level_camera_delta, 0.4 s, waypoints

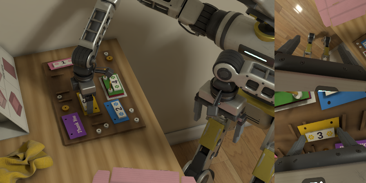R -167 1125 1158, -3 100 9, 35 9 -93, 91. L 221 891 821, 0 100 0, -77 0 63, 110. Base. Camera 1159, 1 68 73, 100 -1 0

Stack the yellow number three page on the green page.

R499500500500500500483 L500500500 B500500500
